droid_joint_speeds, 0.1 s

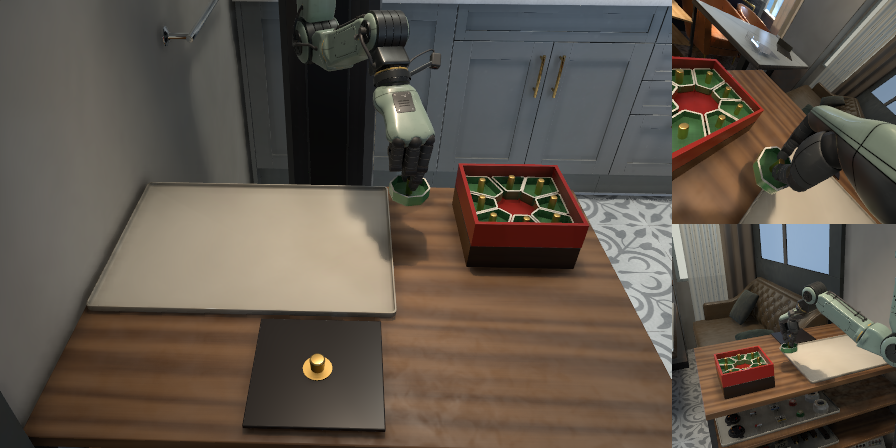R joints -32 -5 122 -7 -77 9, 473 242 134, 6 2 -100, 92 38 6, 0, tips 20 42 148, 21 69 151, 8 54 76, -13 51 67. Torso joints 726. Camera 1348 238 707, -78 -12 -62, -15 99 0

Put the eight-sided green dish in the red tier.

[-0.65, 0.35, -0.25, -0.56, -0.25, 0.77, 1.00, 0.000, 0.000, 0.000, 0.000, 0.000, 0.000, 0.000, 0.000, 0.000, 0.000, 0.000, 0.000, 0.000]
